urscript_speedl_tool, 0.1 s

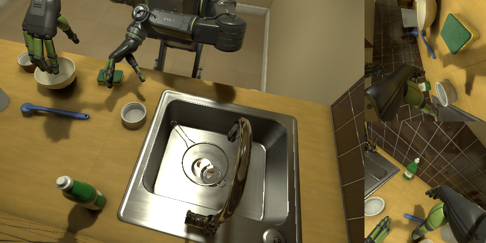R -300 405 445, 0 100 0, -24 0 -97, 96, tips 15 -12 123, 21 106 124, 4 106 125, -13 107 122, -28 104 102. L -179 576 502, 21 63 -75, 96 0 27, 96, tips 15 10 124, 21 -104 125, 4 -104 125, -13 -104 122, -27 -99 105. Camera 689, 3 86 51, 100 -3 0

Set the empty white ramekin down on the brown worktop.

speedl(in_tool([0.000, 0.000, 0.000, 0.00, 0.00, 0.00]), a=5) # right
rq_move(0) # right
set_thumb([0.000, 0.000, 0.000]) # right
set_index([0.000, 0.000, 0.000]) # right
set_middle([0.000, 0.000, 0.000]) # right
set_ring([0.000, 0.000, 0.000]) # right
set_little([0.000, 0.000, 0.000]) # right
speedl(in_tool([-0.003, 0.002, 0.004, 0.00, 0.00, 0.00]), a=5) # left
rq_move(0) # left
set_thumb([0.000, 0.000, 0.000]) # left
set_index([0.000, 0.000, 0.000]) # left
set_middle([0.000, 0.000, 0.000]) # left
set_ring([0.000, 0.000, 0.000]) # left
set_little([0.000, 0.000, 0.000]) # left
